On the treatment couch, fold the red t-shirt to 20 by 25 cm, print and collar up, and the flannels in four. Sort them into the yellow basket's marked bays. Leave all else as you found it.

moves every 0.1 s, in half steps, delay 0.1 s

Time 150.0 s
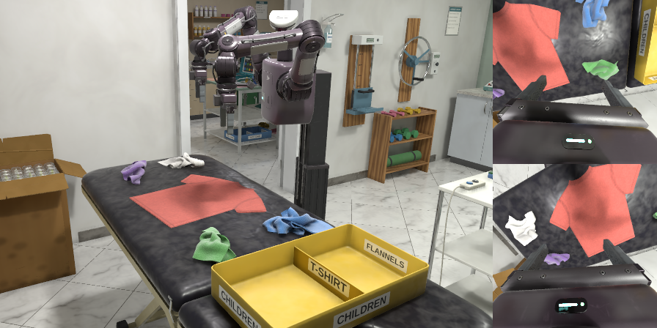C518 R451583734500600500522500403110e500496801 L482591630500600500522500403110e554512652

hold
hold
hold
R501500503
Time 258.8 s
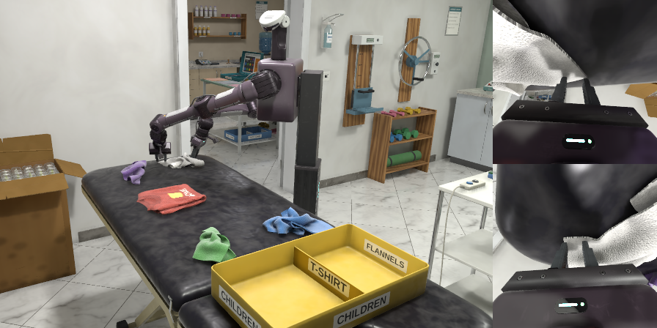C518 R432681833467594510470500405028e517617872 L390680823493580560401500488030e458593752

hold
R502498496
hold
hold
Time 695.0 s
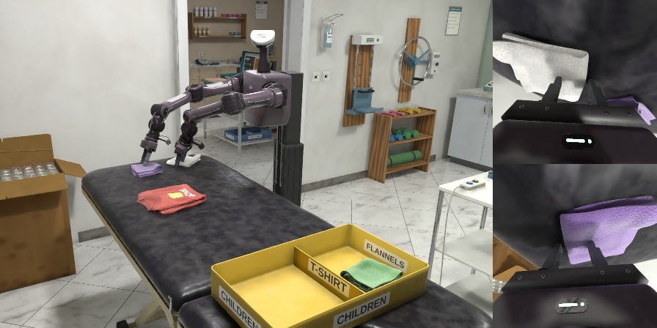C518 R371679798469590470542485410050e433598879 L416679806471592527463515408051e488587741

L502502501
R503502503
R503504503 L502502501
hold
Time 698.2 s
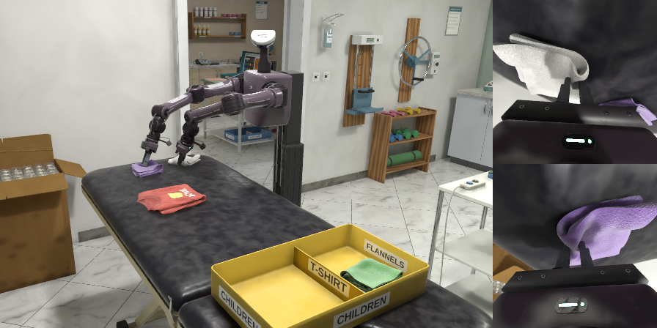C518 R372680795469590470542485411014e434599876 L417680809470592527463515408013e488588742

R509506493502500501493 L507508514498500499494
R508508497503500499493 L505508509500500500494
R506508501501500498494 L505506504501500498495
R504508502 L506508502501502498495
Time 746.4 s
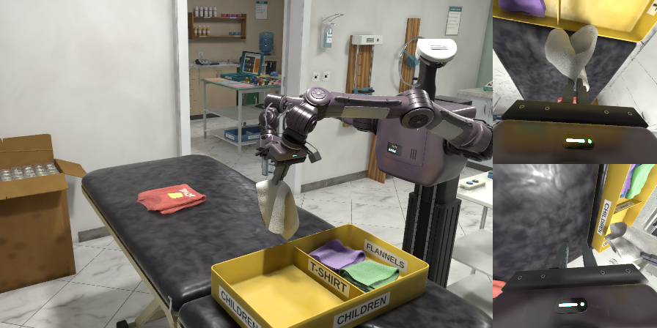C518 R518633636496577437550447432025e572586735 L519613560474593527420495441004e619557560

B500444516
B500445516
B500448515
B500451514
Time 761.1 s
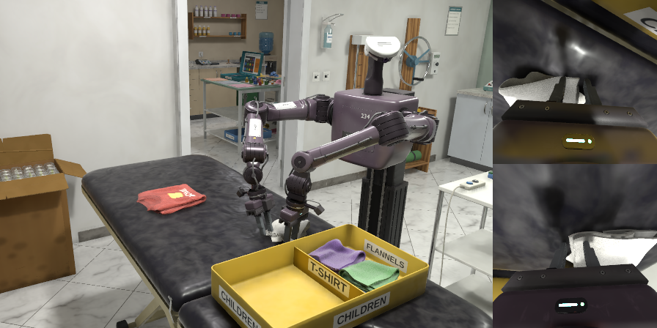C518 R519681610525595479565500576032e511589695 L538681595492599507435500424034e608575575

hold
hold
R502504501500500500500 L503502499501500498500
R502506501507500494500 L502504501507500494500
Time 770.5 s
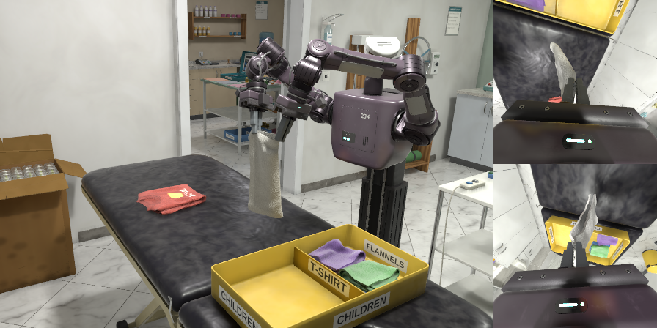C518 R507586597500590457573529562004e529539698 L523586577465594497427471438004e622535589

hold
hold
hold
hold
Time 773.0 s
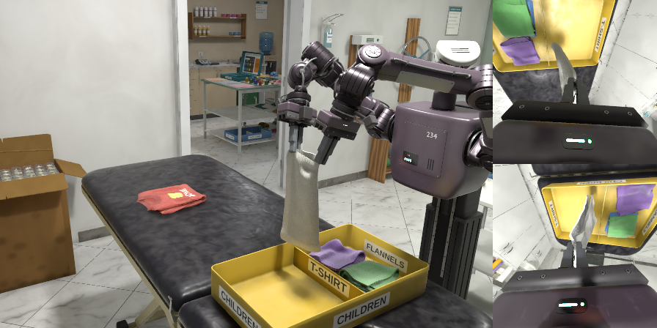C518 R532586544492591458582530549004e569539642 L545586522465594503418471451004e644535519

hold
hold
hold
hold
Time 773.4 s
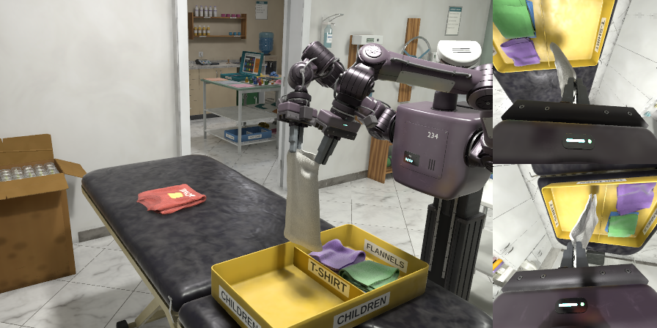C518 R531586545492590458582530548004e570539640 L545586522465594503418471451004e644535517

hold
hold
hold
hold
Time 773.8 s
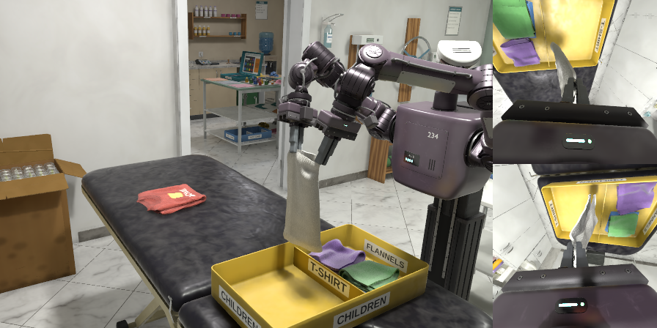C518 R532586544492590458582529549004e570539640 L545586521465594503418471451004e644535517

hold
hold
L504498502
hold
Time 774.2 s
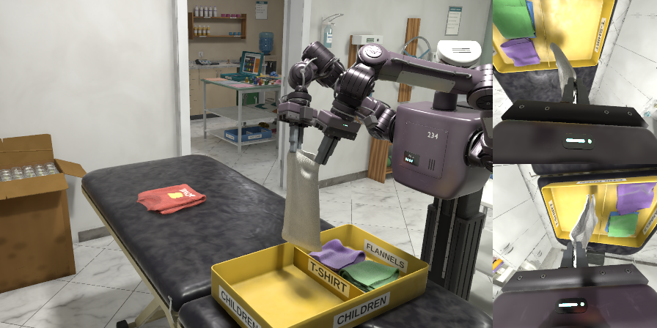C518 R532586544492590458582530549004e570539640 L545586522465594503418471451004e644535517

hold
hold
hold
hold
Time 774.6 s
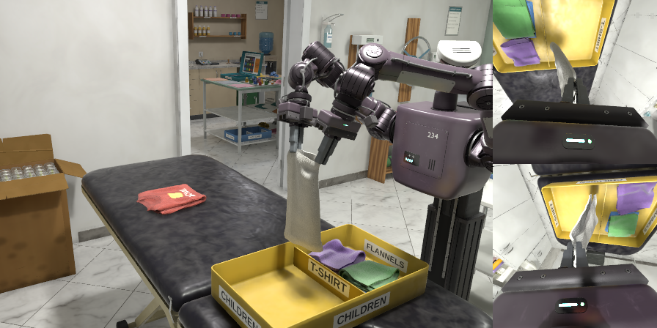C518 R532586544492590458582530549004e570539640 L545586522465594503418471451004e644535517

hold
hold
R500512500 L500514500
R496528498 L498530499
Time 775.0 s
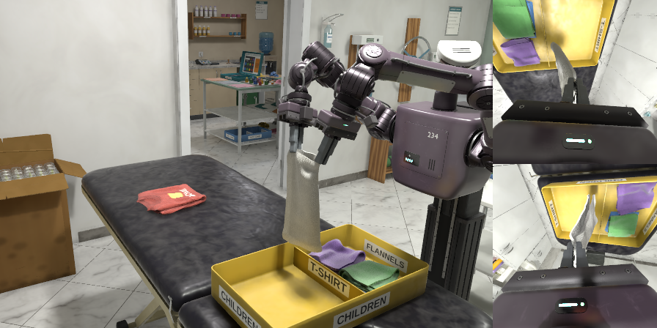C518 R532586544492590458582530549004e570539640 L545586522465594503418471451004e644535517

R494542499500498500500 L498544499500498500500
R496550500 L498550499
R507554505 L508552506499498502500
R519552512 L519552512
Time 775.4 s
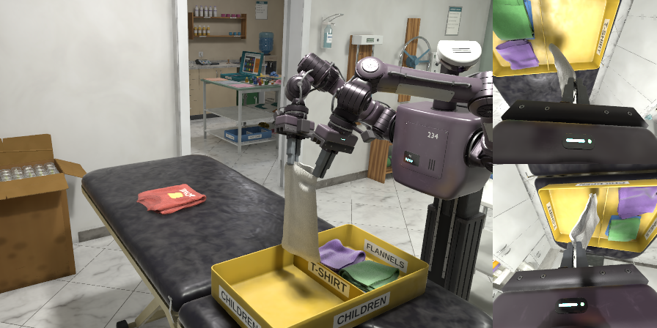C518 R530596544493591458582529549004e567543641 L544596521465594502418471450004e644539513

R531540518 L531542518
R540530524 L540532524
R545520528 L545520526
R548514529e499504532 L548512529e525498482
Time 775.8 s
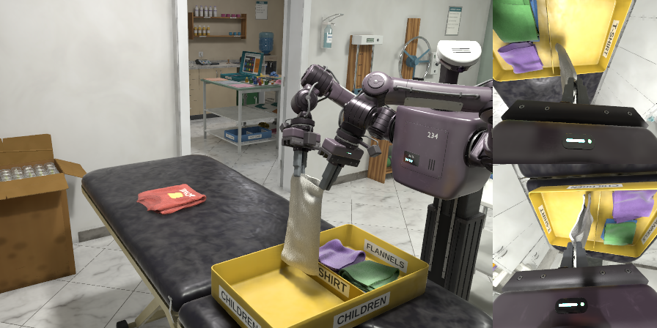C518 R537605548492590458582530549004e563548648 L550605526464593502419470450004e648542506

R550510530 L552508531
R552508531 L555508530
R552510531 L553512529
R550514530 L548514529
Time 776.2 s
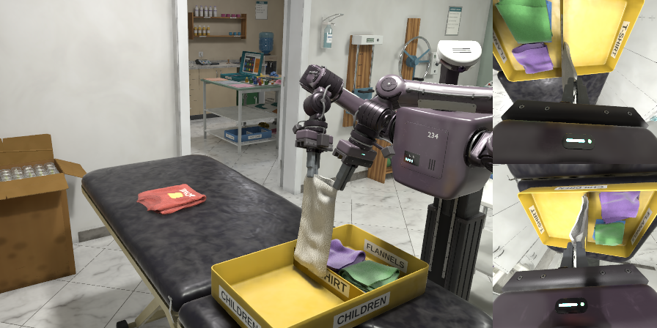C518 R548608554492590458582530549004e563549657 L562608532464593502419470450004e654542501

R550516530 L548514529
R548516529 L548516529
R548518529e503506523 L548518529e517502490
R547520527e503504523 L549522528e515502491
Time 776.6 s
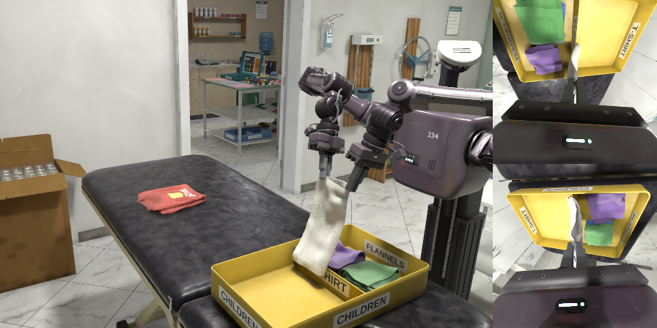C518 R558611561493590458582530549004e563552664 L572611539464593502419470450004e659543498

R547522527 L547524527e511506490
R544526525 L543526527e507508490
R540528524 L540526524e506508492
R534524521 L535524519
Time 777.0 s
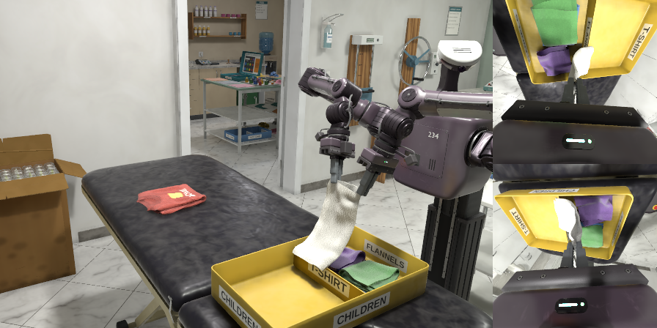C518 R568617567492590458582530549004e564553669 L581617544464593502419470450004e662544496

R528520516 L528520516
R521516511 L520516513
R512508507 L512508507
L506502502
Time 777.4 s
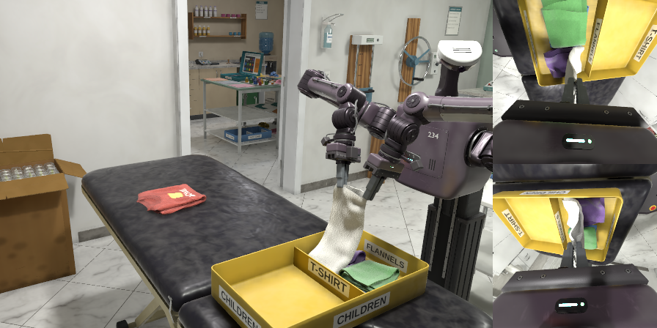C518 R573621570493590458582530549004e563555671 L586621548464593502419470450004e663545495

hold
hold
hold
hold
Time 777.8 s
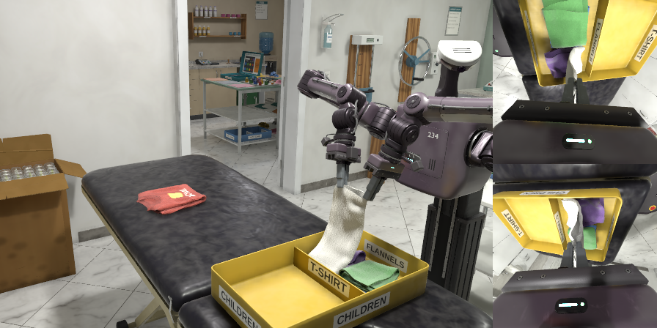C518 R573621570493591458582529549004e563555672 L587622548465593502419470450004e663545494

hold
R502498501 L502496501
hold
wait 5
R512500507 L511502509
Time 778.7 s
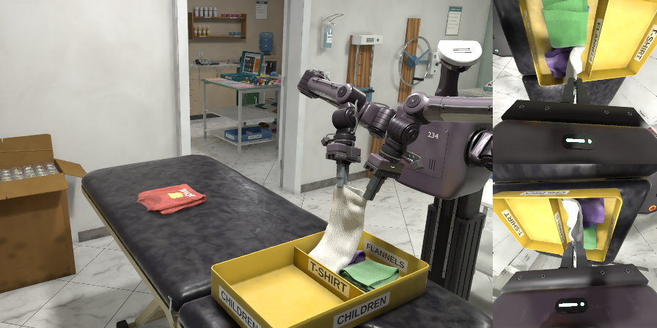C518 R573621570493591458582529549004e563555672 L586621548465593502419470450004e663545495

R520502515 L520504515
R526508520 L527508518
R530514522 L530514522501500498500
R529520519501500498500 L529522519
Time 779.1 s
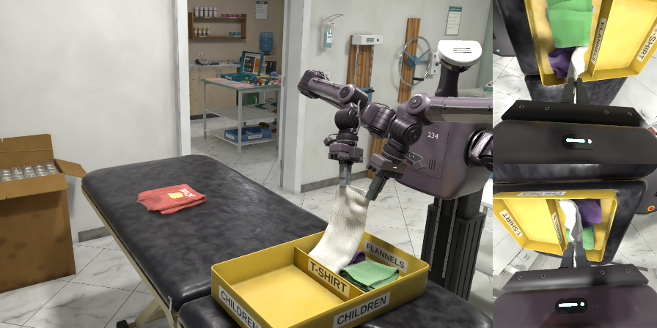C518 R576622572493590458582530549004e564556674 L590622550465593502419470450004e663545494

R525526513502500496500 L524528515504502495500
R519534511504500491500 L519534511507502490500e491510496
R516540509508500486500 L516538509508500486500
R510540507510500482500 L510540507509500484500
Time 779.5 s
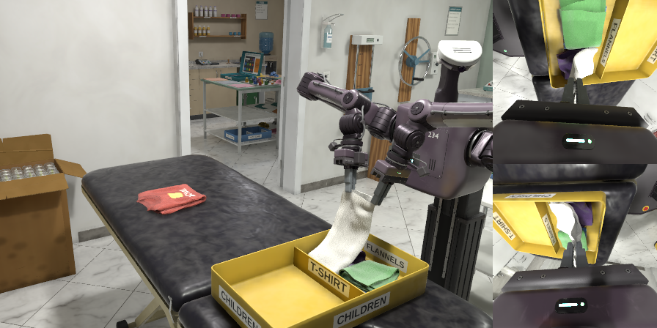C518 R581628576496591459583526550004e563558674 L595629554469595505417475450004e662547494

R506538502510500482500e490514483 L506538502512500483500
R500534500512500483500e491508481 L501536498512500483500
R497530497512500483500 L497530497510500482500
R495524496509500484500 L495522496509500484500
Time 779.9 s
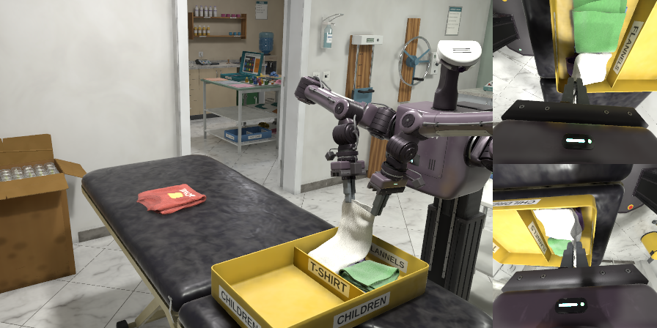C518 R582637576508594467585511552004e560561671 L596637554481597512415490448004e658552492

R494516498507500488500 L494516498507500488500
R498508499503500493500 L498510499
R502502501501500498500
hold
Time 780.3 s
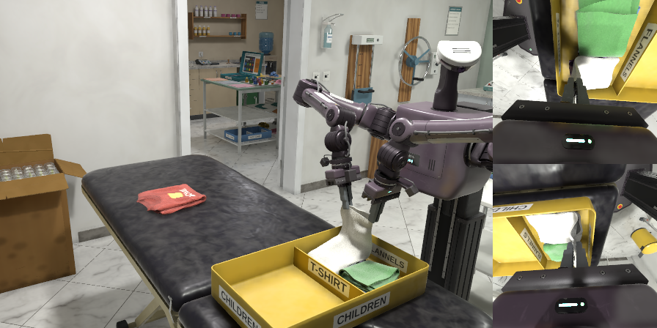C518 R581641575517594472585500552004e559563668 L594642553490598517414500448004e655555492

hold
hold
hold
hold
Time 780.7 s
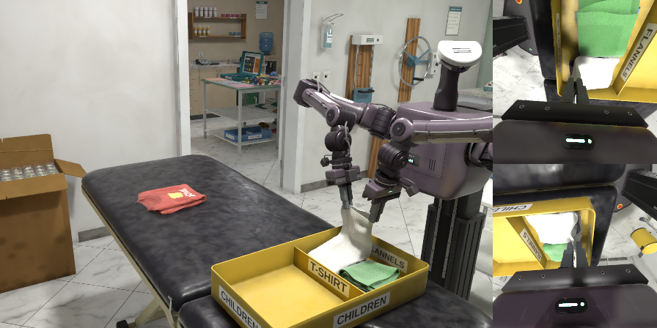C518 R581641575516595472585501552004e559563668 L595641553490598517414500448004e655555492

R493500495505500493500 L493500495504500495500
R485502489507500488500 L483502488507500490500
R475508483509500484500 L473508482509500484500
R467514479512500483500 L467512479510500482500
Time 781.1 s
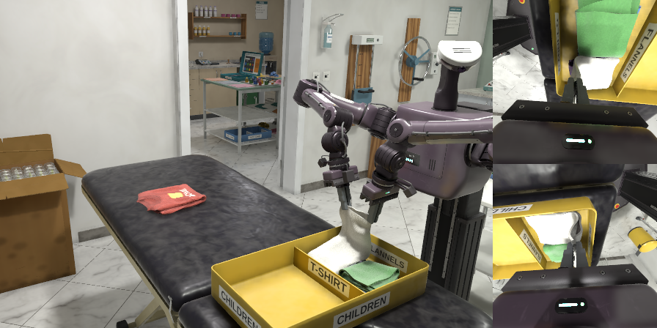C518 R579641574521594475585495552004e558563666 L592642552493598520415504448004e654556492

R466518479512500483500 L467516479510500482500e462508518
R467522479510500482500 L469520480509500484500e461508520
R471524481508500486500 L469524480508498486500
R472526484508500486500 L471526481508498486500
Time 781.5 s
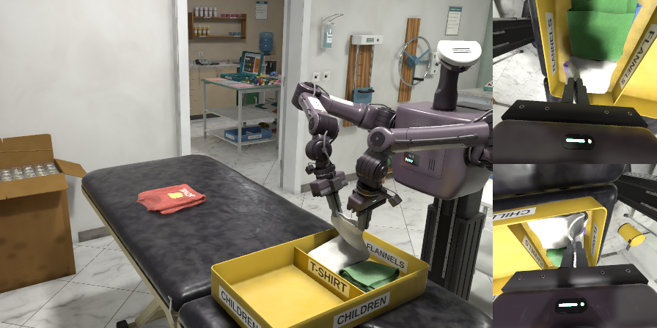C518 R571646569533593482584480551004e556565656 L585645547506596527416520449004e646558496

R470526483507500488500 L470528483507500488495
R470528483507500488500 L470530483507500488500
R471530481507500490500 L473530482507500490500
R473532482506502492500 L473530482506500492500
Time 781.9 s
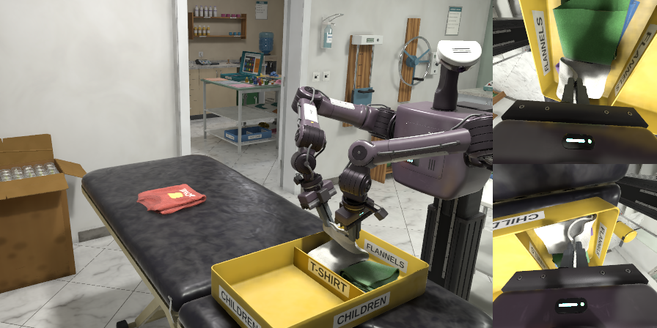C518 R564652565543590488581468550004e555568645 L578652543516593533419532450004e637562501

R475532483506502492500 L472532484506500492500
R474532484506500492500 L474532484505500493500
R475532487505500493500 L478532486502500494500
R481528488 L481530488502500494500
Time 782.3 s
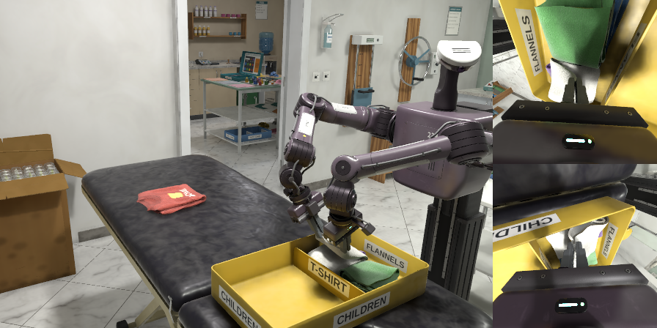C518 R558659561549587492578460548004e556572633 L571659539522590537421539452003e629567507

R487522490501500498500 L486522492
R491518496501500498500 L492516494
R496508498501500498500 L497508497500500500500
hold
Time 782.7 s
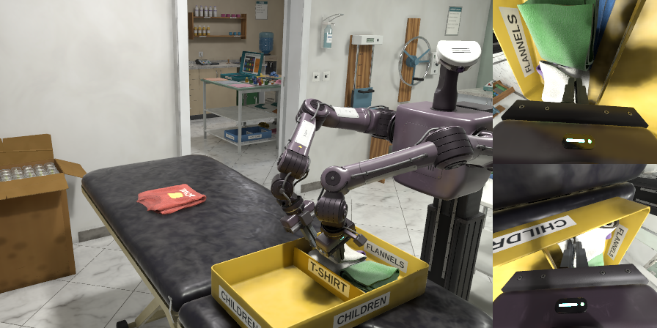C518 R554665559551586493577458547004e557575626 L567665536525589538422542453003e623572512

hold
hold
hold
R504500502 L504500502501500498500
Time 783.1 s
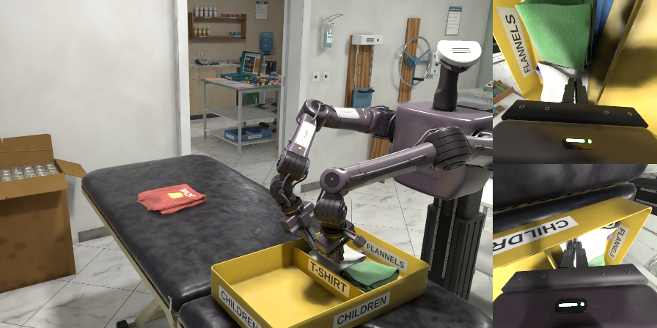C518 R553665558551586493577458547004e558576625 L567665536525589538422542453003e623572513

hold
L506500501
hold
hold
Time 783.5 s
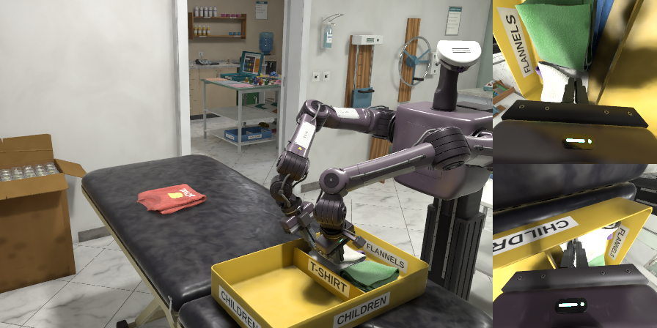C518 R553665558551586493577458547004e558576625 L567665536526589538423543453003e623572513

hold
R503504503 L503514503
R503508503 L501526503
R503508503 L502518501
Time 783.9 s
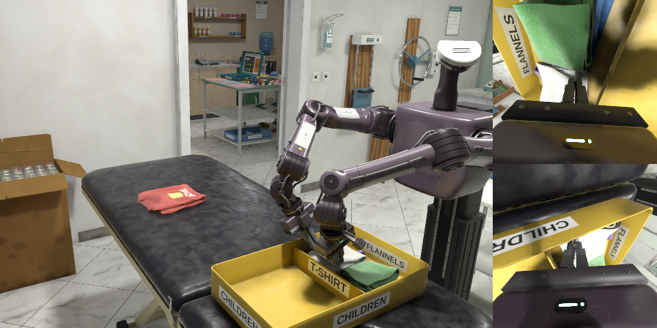C518 R553666559551586493577458547004e558576625 L567668537526589539423543453003e622573513

hold
R504498502
L506498502
hold
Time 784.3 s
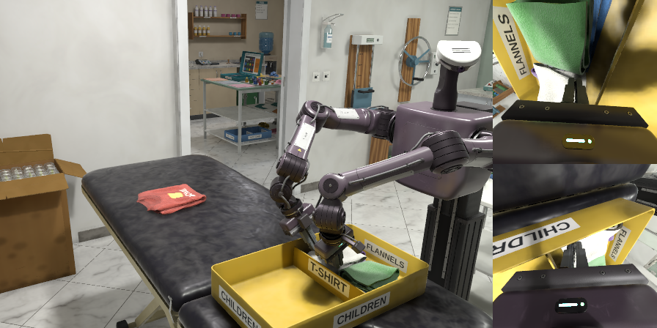C518 R553667559551586493577458547004e557576625 L567669536525589539423543453003e622575514

hold
R504500502500500500523 L504500500500500500525
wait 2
L504498502
hold
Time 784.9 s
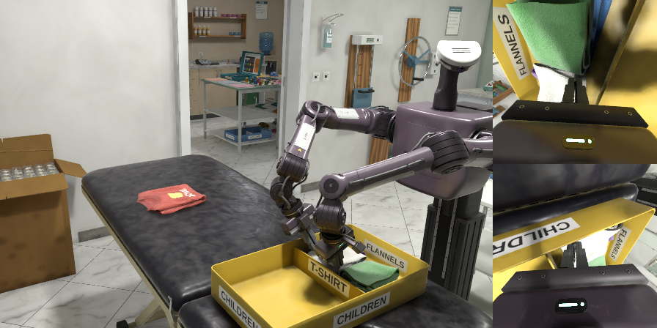C518 R553667559551586493577458547004e557577625 L567669536525589538423542453007e622575513

hold
hold
hold
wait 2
R493486501 L495488496
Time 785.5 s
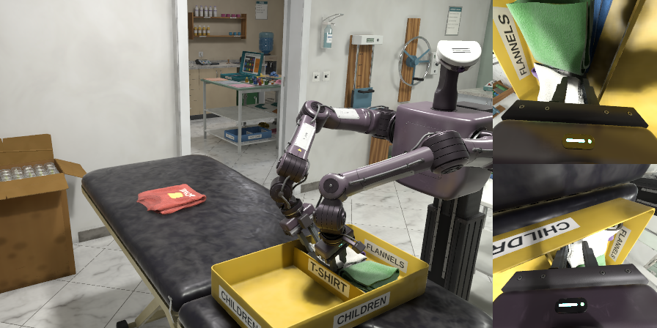C518 R553667559551586493577457547027e557577625 L567669536525589539423543453028e622575513

R482472501 L490474489
R478462501 L489460484
R483454504 L493452486499500502500
R491450505498500504500e510464498 L498446488498500506500
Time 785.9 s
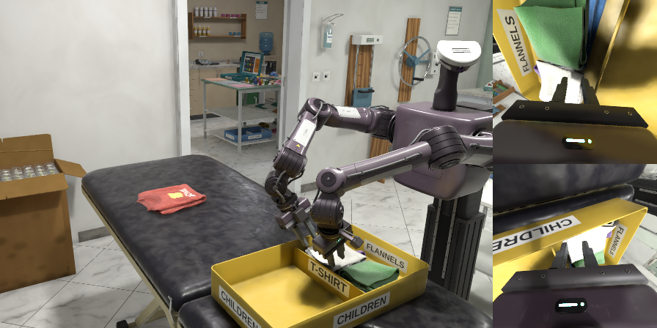C518 R549661558551586493577457547027e559574623 L564663534525589538423542453028e621572516

R499450508496500509500e502462520 L506448492496500509500
R502450510492500514500 L509448493492500514500
R502450510488500519500 L511448496488500519500
R506452511485500524500 L513446499485500524500e556456456
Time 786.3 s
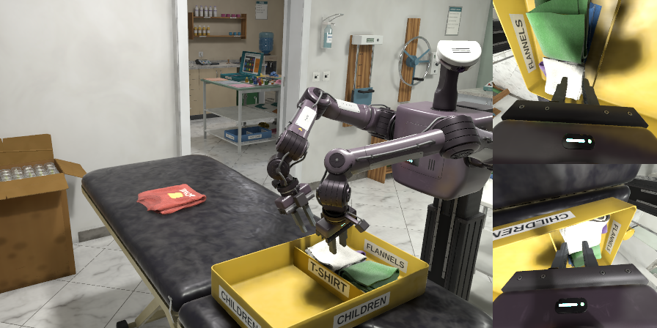C518 R548650560544589489580466549027e559566629 L564651531517592534419533451028e626564512

R509454510484500526500 L519446502484500526500
R512460507485500524500 L518454503486500522500
R511472505490500518500 L514470504490500518500
R506486502494500508500 L508486501495500511500
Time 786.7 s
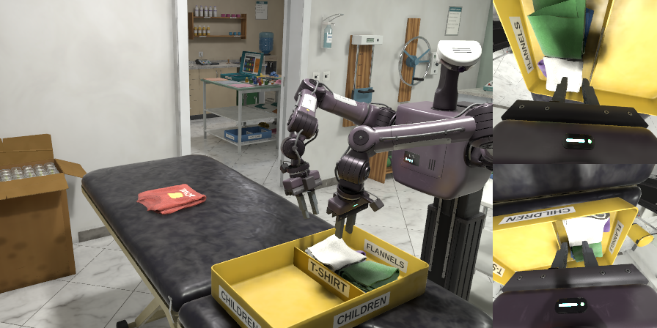C518 R550641562527594479585487552027e557560646 L567641532500597523415513449028e640555502

hold
R500500500500500500500
hold
hold
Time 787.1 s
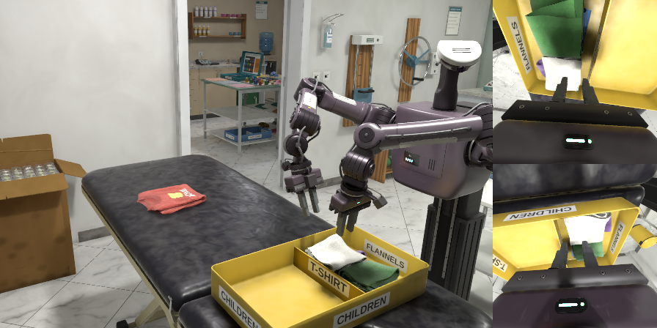C518 R549640562525594477585490552027e558560649 L568640532497597522415509448028e643554500

hold
hold
R504500502 L504498502
R504500502
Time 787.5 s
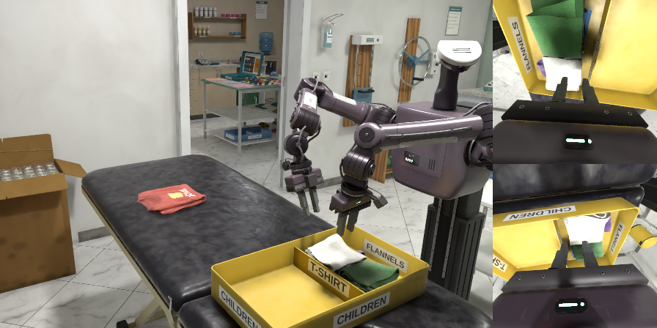C518 R550640562525594477585490552027e558560649 L568640532497597522415509448028e643554500

hold
hold
L522506501499496497500
L544516499499494497505
L565526500499492497500
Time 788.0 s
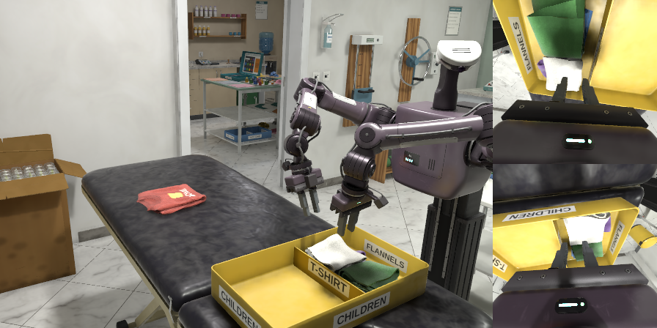C518 R550640562525594477585490552027e558560649 L570641532498598522416510447028e644555499

L581532500499490497508
L587536500497488497500e550514465
L587536500497488497510e548514470
L584536501497490497500e549518471
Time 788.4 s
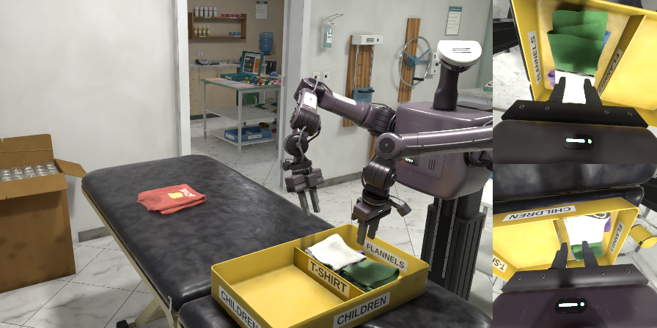C518 R550640562525594477585490552027e558560649 L586648532498598520420511441036e655558491

L581534500499490497500e548520475
L565526500499492497500
L545516502499494497500
L523510501
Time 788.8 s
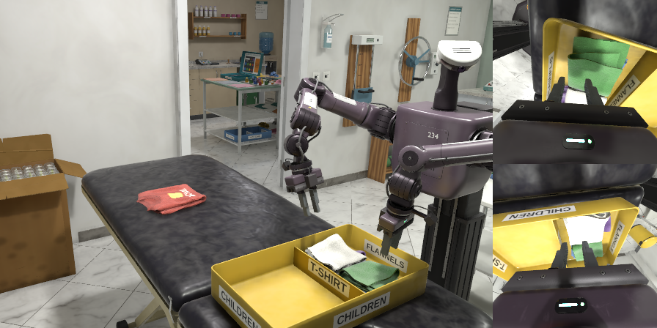C518 R550640562525594477585490552027e558560649 L602655532498598519425511435038e666561485

hold
L501498503
hold
hold
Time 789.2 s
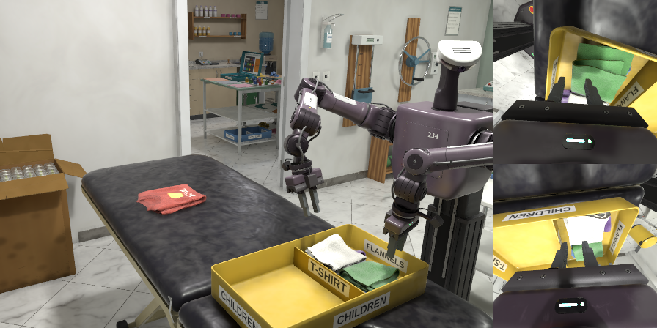C518 R550640562525594478585490552027e558560649 L605656532499598519426512434038e667562484

hold
hold
L499500502
hold
hold
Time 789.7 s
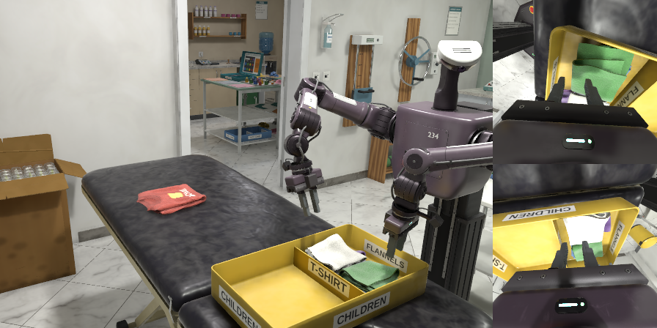C518 R550640562525594478585490552027e558560649 L605656532499598519426512434038e667562484

hold
L504508502492498509500
L506520501483496519497
L510532502479494524500
L510538502479494524500
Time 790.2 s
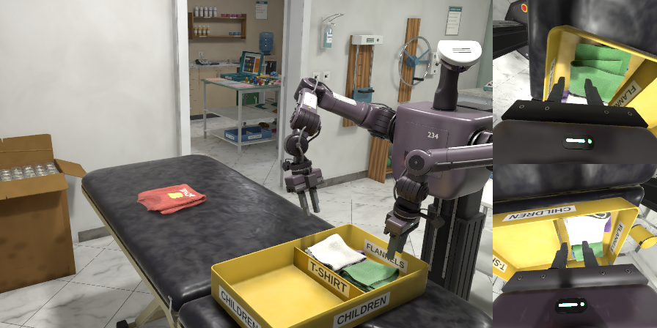C518 R550640562525594478585490552027e558560649 L605659532492599513426503433038e668563484

L506544502485496515500
L501546503
L499538502
L502526501
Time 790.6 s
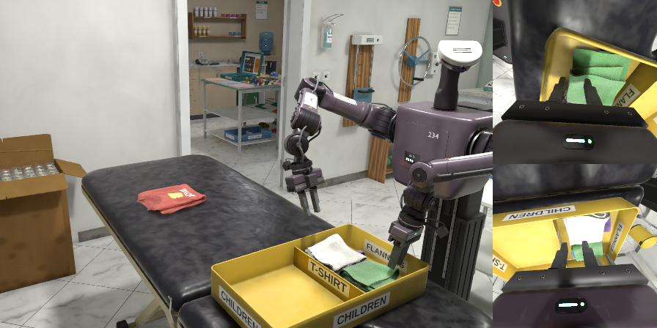C518 R550640562525594477585490552027e558560649 L606668532481598501429487431035e666567483

L504514502
hold
L502498501
hold
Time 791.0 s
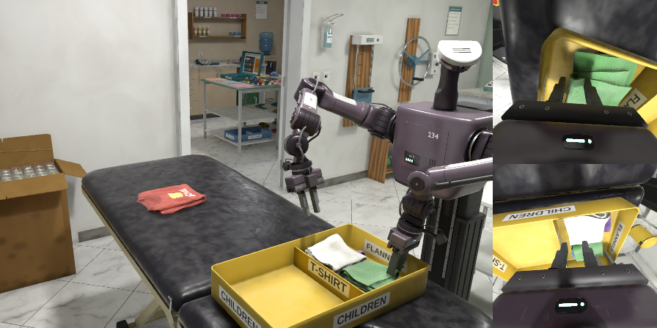C518 R550640562525594478585490552027e558560649 L606672532481598502429487431035e664569483

hold
hold
L501498503500500500492
hold
hold
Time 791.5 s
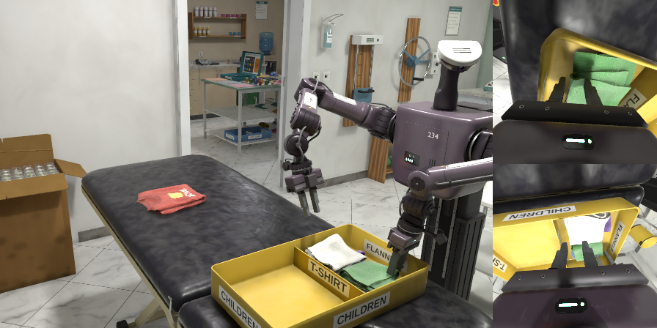C518 R550640562525594478585490552027e558560649 L606672532481598502429487431035e665569483

hold
L502500501500500500493
hold
hold
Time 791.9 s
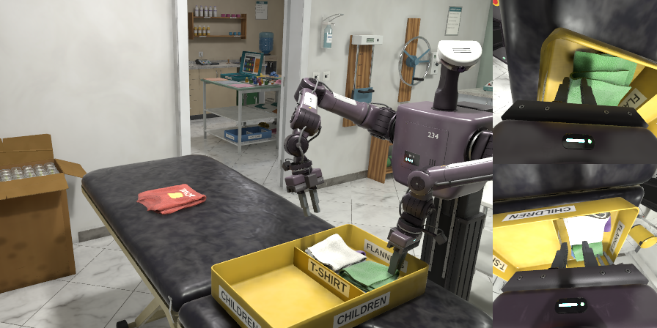C518 R550640562525594478585490552027e558560649 L606672532481598502429487431020e664569483

hold
L502498501499500502494
hold
L501498503500500500497
